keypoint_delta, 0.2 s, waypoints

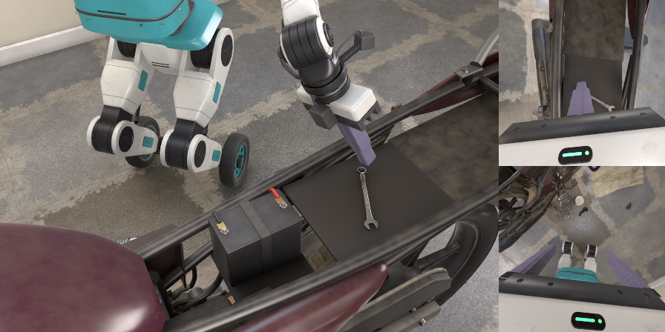R -440 312 863, 0 100 0, -95 0 31, 128. L 175 588 582, 44 90 1, 57 -27 -77, 0. Camera 1354, -4 72 69, 100 5 0

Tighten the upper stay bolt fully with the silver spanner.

R500500500 L506496506488505473489506497
